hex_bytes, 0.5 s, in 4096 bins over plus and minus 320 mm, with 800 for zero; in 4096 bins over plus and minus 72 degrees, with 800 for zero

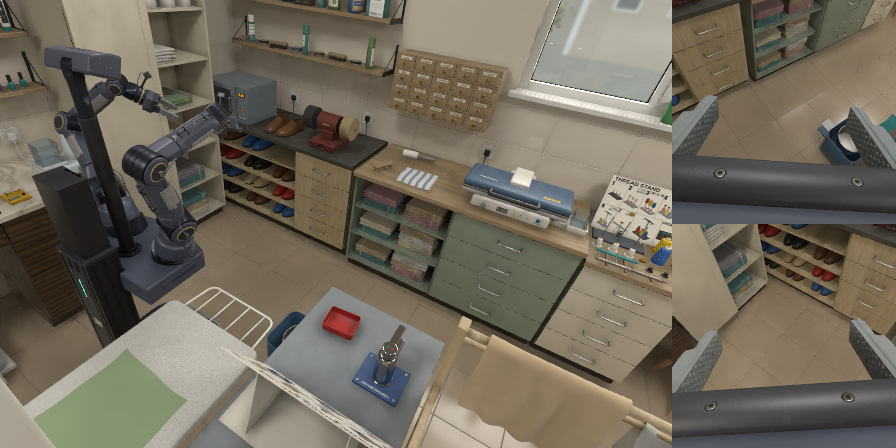R -394 564 1390, -15 53 84, 98 0 18, 110. L -637 564 1528, 80 53 30, 35 0 -94, 110. Base. Camera 993, 5 58 81, 100 -9 0

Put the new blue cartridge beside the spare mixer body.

8008048058008008000008017FD8058008008000004467577FF
